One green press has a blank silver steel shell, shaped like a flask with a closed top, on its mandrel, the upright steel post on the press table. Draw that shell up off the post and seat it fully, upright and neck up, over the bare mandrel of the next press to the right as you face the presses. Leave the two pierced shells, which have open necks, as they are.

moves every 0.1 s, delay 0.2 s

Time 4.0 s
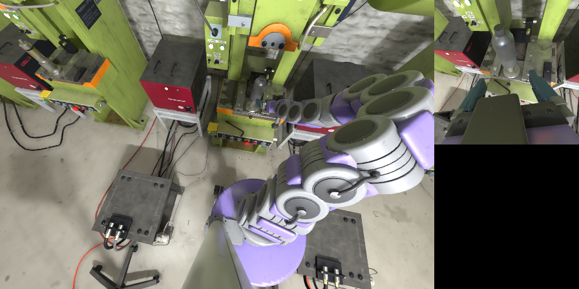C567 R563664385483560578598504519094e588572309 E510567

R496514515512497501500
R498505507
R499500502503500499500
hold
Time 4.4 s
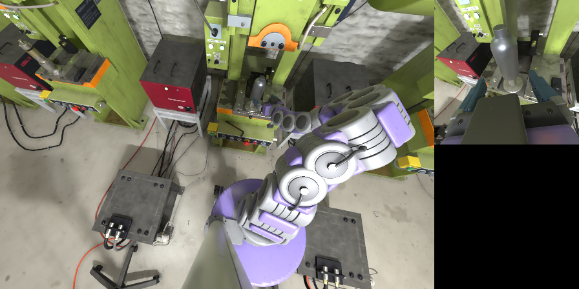C567 R561673394477543587597501525094e594594317 E510567

hold
hold
hold
R499497499
R499497498
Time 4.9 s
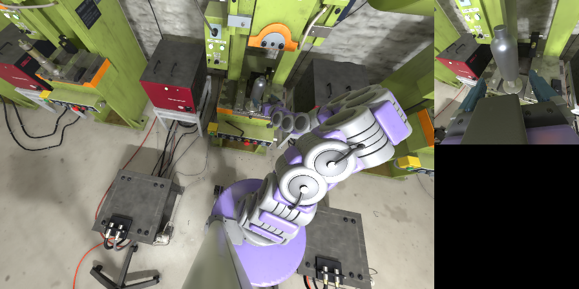C567 R561673395478542588597500524094e594594317 E510567

hold
R499498499
hold
hold
R497505511
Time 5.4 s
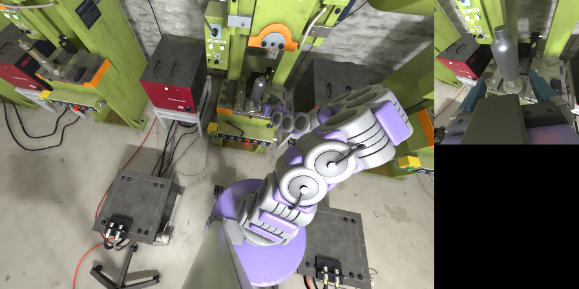C567 R561672394478542588597500524094e594594317 E510567

R495512523
R493515528
R494513528500500500500
R494511528
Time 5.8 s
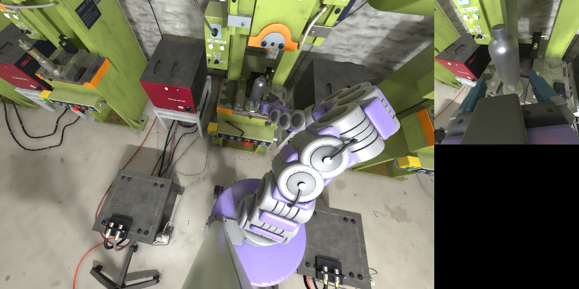C567 R560676403477542588597500525094e590598324 E510567

R494508528500501500488
R494505522500501500500
R495502516
R497499509
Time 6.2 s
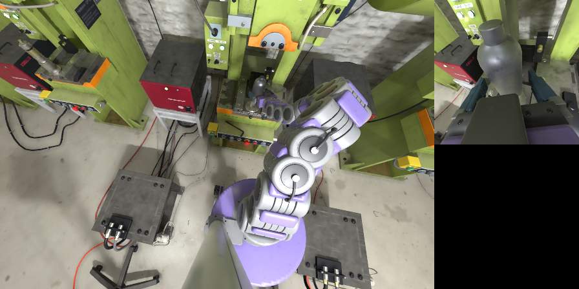C567 R557681414477542588597501525082e584602333 E510567

hold
hold
R500499499500500500460
R500499499500500500460
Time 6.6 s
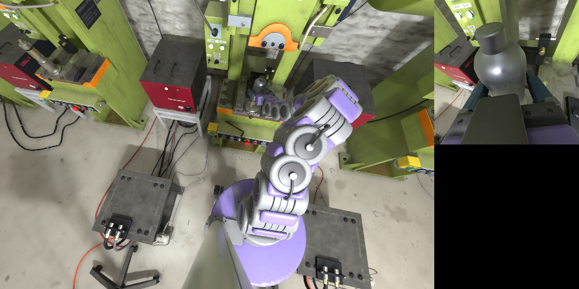C567 R557681417478542588597500525082e582602335 E510567

R500498499500500500460
R500498499500500500460
R500498499501500500490
R500498499501500500490
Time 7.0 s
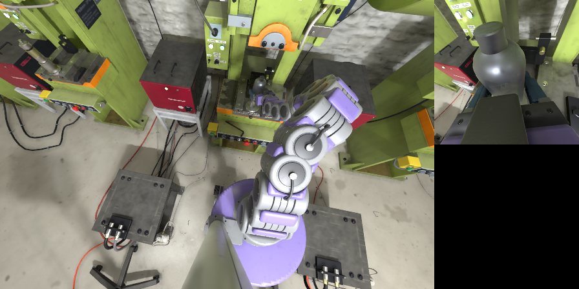C567 R557681417478543588597500525068e582602335 E510567

R500498499500500500490
hold
hold
hold
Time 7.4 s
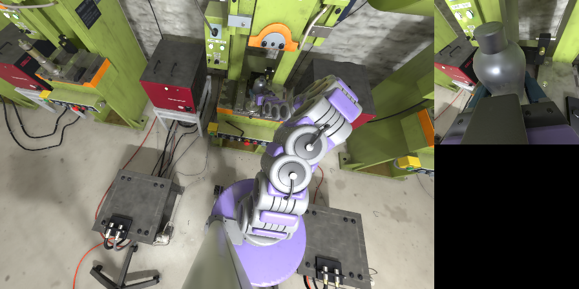C567 R557681417478542588597500525068e582602335 E510567

hold
R500491499
R500482499
R500470498
R500462498
R500455499
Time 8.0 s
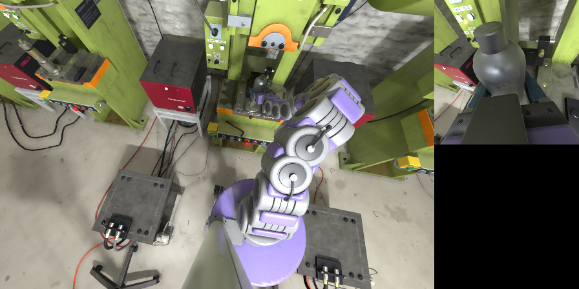C567 R557676417478542588597500525068e582597333 E510567

R500452500
R500454500
R500459500
R500465498
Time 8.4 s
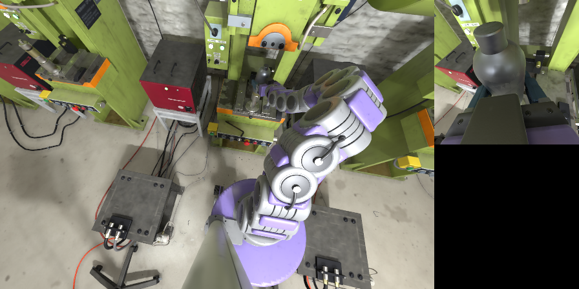C567 R557660416478542588597500525068e582585328 E510567

R500472495
R501479492
R501482488
R503484481e508490481
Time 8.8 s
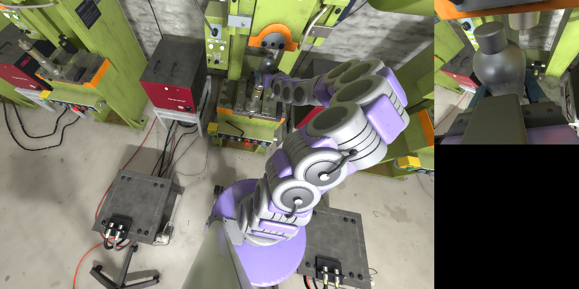C567 R557645415478542588597500524068e582573321 E510567

R505485474e511490476
R507483469e513488471
R509480467e514486467
R507483471e513490470
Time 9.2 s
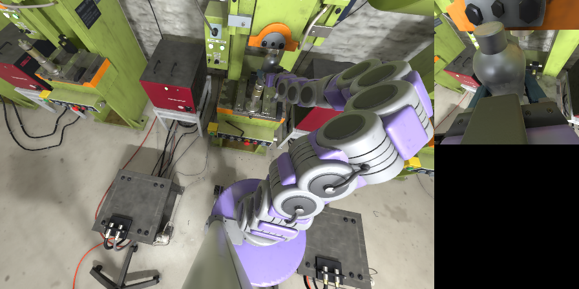C567 R559639407478542588597500524068e585567311 E510567

R506486481e511495478
R502492491e506498489
R500497496500500500500e502501497
hold
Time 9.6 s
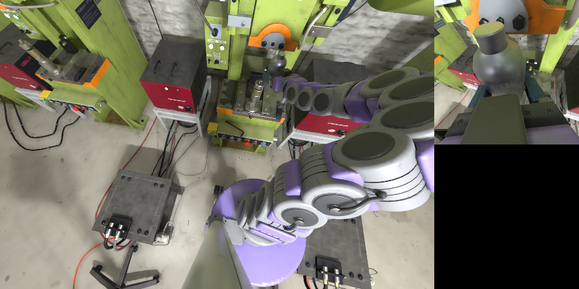C567 R562633397478542588597500524068e588563302 E510567

hold
E499500
E490499
E472497
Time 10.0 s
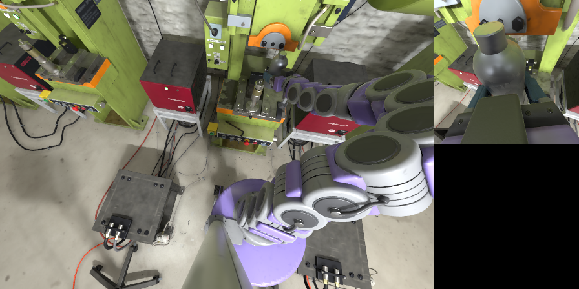C567 R562632396478542588597500524068e589563301 E510567

E449495
E424493
E400491
E377488
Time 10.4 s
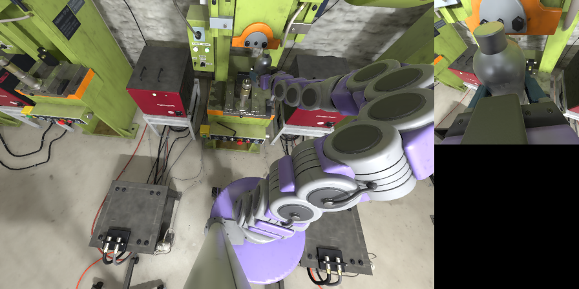C566 R533633405463542583591500541068e576563316 E499566

E358486
E342485
R500498498 E329484
E322483
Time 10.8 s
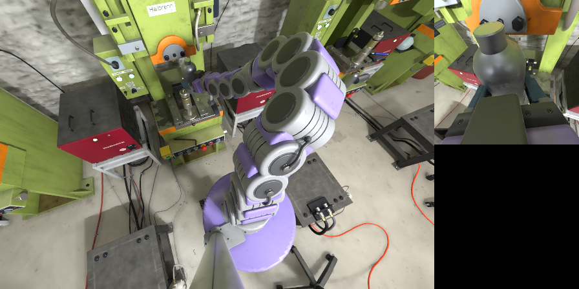C563 R451633400429542556561500579068e531564341 E472563

E318483
E319483
E325483
E335484
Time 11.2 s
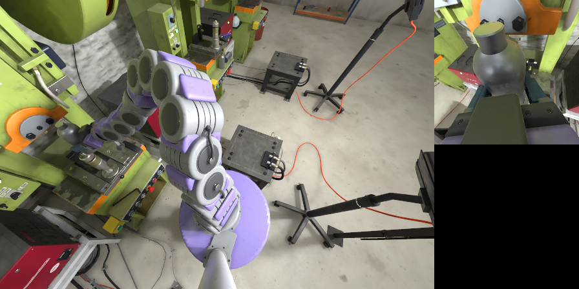C558 R344634303411542481479500598068e440565326 E422559

E348485
E365487
E385489
E409492
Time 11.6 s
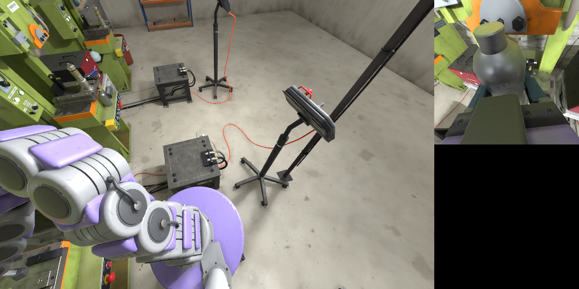C555 R333635201438542434427500569068e398566275 E387555

E435494
E462496
hold
hold
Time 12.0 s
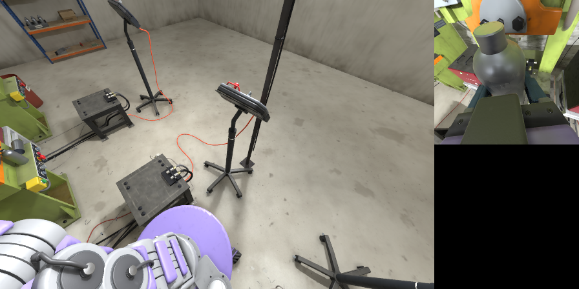C553 R359636137469542415406500534068e390567231 E364553

hold
hold
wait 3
B496502500
B489507500
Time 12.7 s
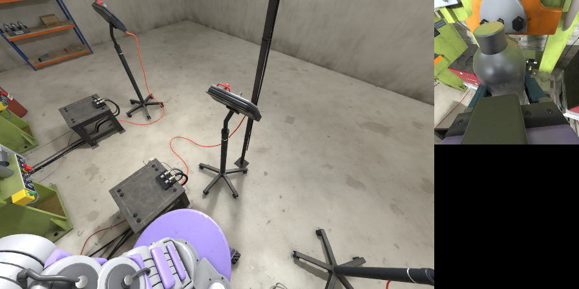C552 R361636134471542414405500532068e391567228 E362553

B480512500
B471517500
B463522500
B457525500
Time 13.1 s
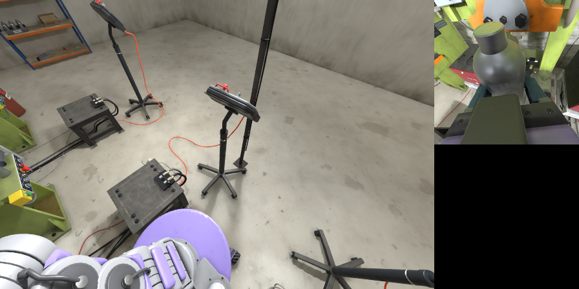C553 R362636134471542414405500532068e395566228 E362553

B452528500
B446531500
B443533500
B441534500
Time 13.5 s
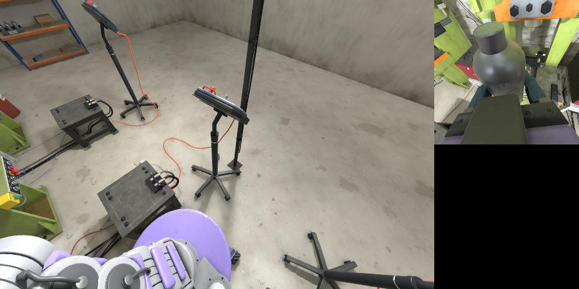C552 R362636134471542414405500532068e396566228 E362553

B440535500
B440535500
B443533500
B445531500
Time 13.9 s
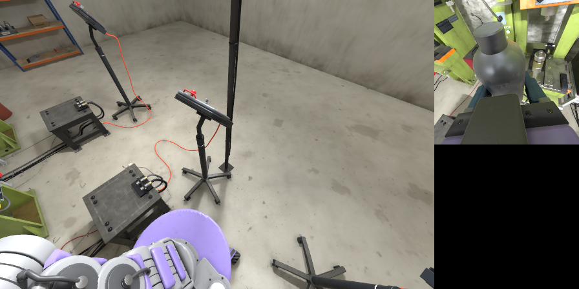C553 R362636134471542414405500532068e394567228 E362553

B451528500
B457525500
B464521500
B471517500
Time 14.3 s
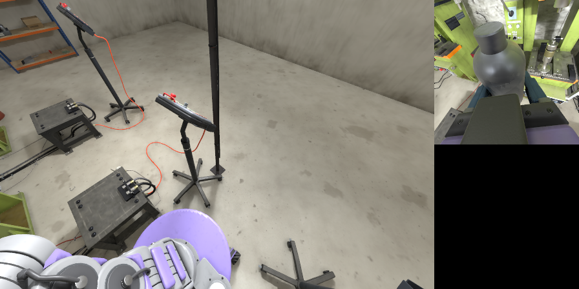C552 R361636134471542414405500532068e392567229 E362553

B479513500
B488507500
B495502500
B496500500
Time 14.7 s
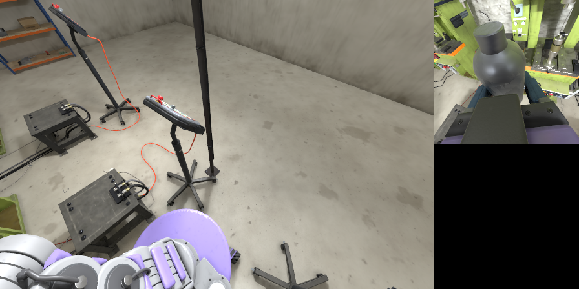C552 R361636134471542414405500532068e389567229 E362553

B492500500
B487500500
B482501500
B476501500
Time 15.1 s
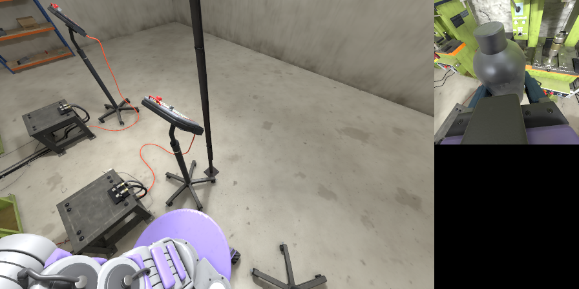C552 R361636135471542414405500532068e390567229 E362553

B471501500
B466500501
B462500500
B458500500
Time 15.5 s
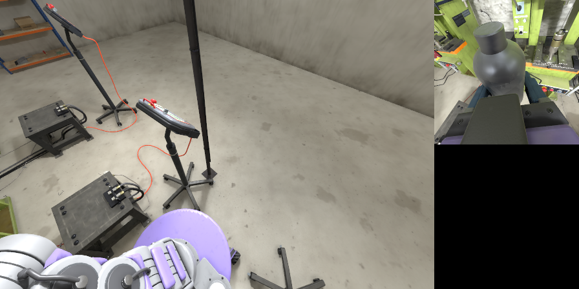C552 R361636134471542414405500532068e392567230 E362553

B453501500
B449501500
B446501500
B442501500
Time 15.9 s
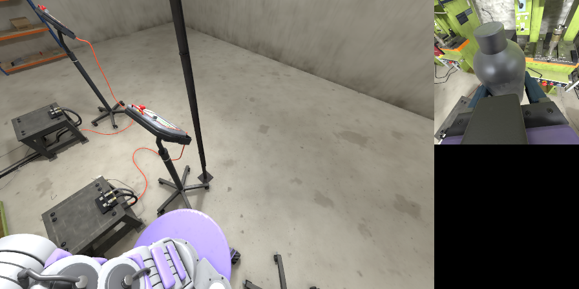C552 R361636134471542414405500532068e393567231 E362553

B439501500
B436501501
B434501501
B432501500
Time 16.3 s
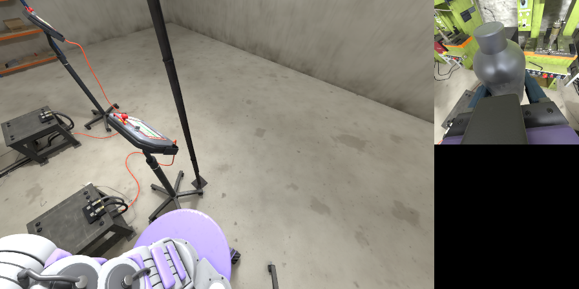C552 R361636134471542414405500532068e393567231 E362553

B429501500
B427502500
B426502500
B425501500
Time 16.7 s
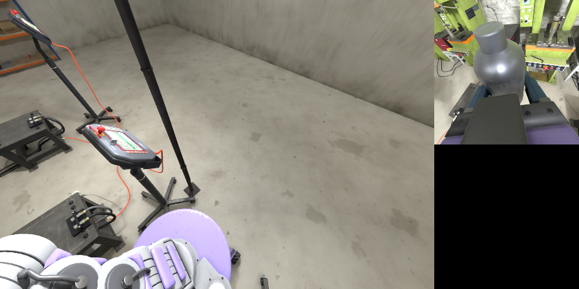C552 R361636134471542414405500532068e391567229 E362553

B423501500
B425501500
B424501501
B426501501
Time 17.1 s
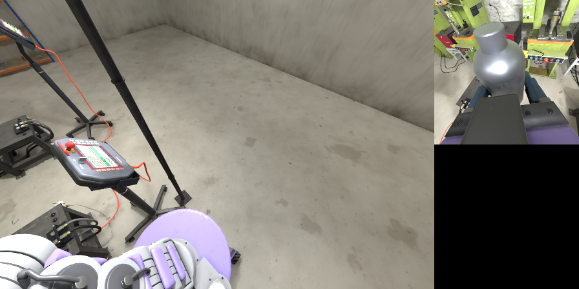C552 R361636134471542414405500532068e393567231 E362553

B425502500
B427502500
B429501500
B431501500
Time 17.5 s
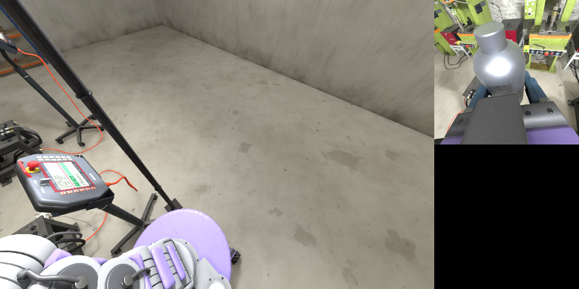C552 R361636134471542414405500532068e391567228 E362553

B433501500
B435501500
B438501500
B440501500
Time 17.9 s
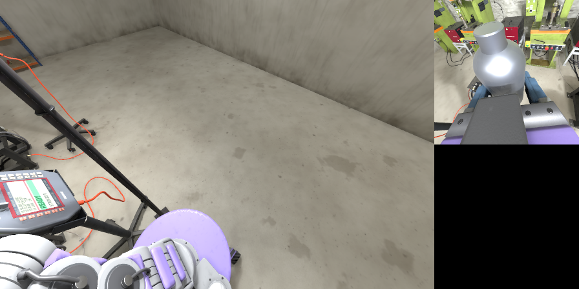C552 R361636134471542414405500532068e392567230 E362553

B444501501
B448501501
B453501500
B456501500
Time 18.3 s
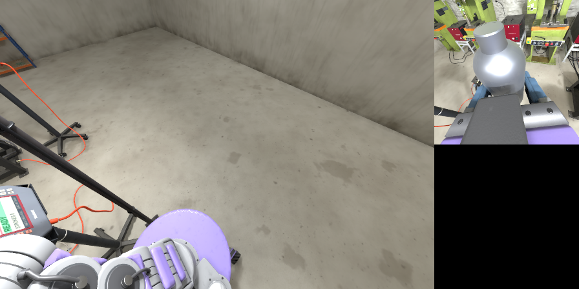C552 R361636134471542414405500532068e392567230 E362553

B460501500
B465501500
B470500500
B474500500
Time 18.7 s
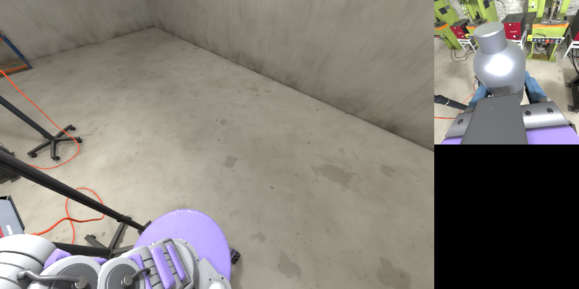C552 R361636134471542414405500532068e391567229 E362553

B479500500
B485500500
B490500500
B495500500
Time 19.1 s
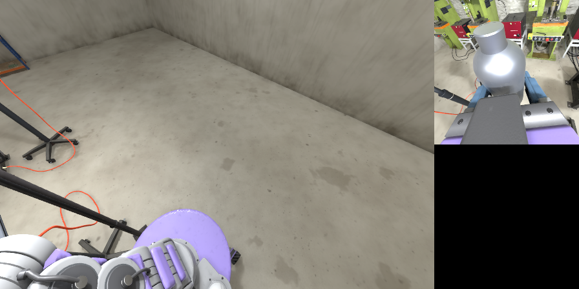C552 R361636134471542414405500532068e391567228 E362553

B497499500
B496497500
B492493500
B487488500
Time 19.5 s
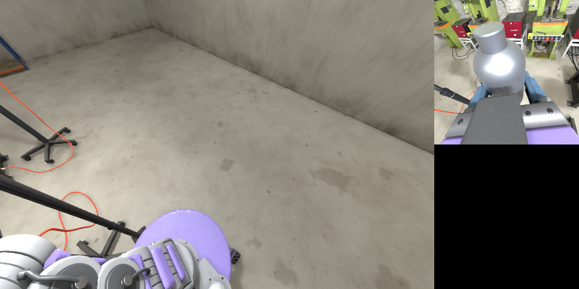C552 R361636134471542414405500532068e390567229 E362553

B482484500
B478480500
B474477500
B470474500
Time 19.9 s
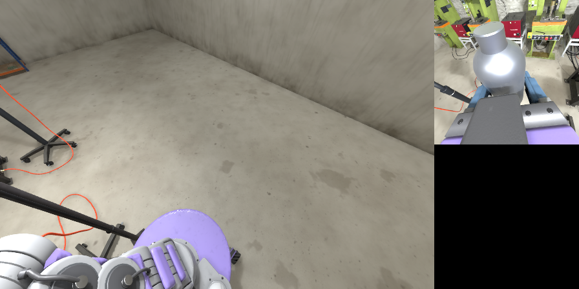C552 R361636135471542414405500532068e389567232 E362553

B466471500
B463468500
B460465500
B457463500
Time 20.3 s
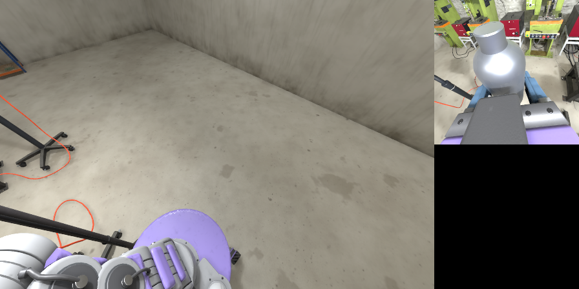C552 R361636135471542414405500532068e390567233 E362553

B454460500
B452458500
B449455500
B447454499
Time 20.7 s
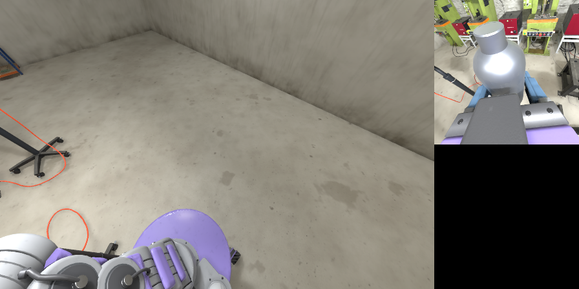C552 R361636135471542414405500532068e390567229 E362553

B445453499
B445453500
B445452500
B443451500
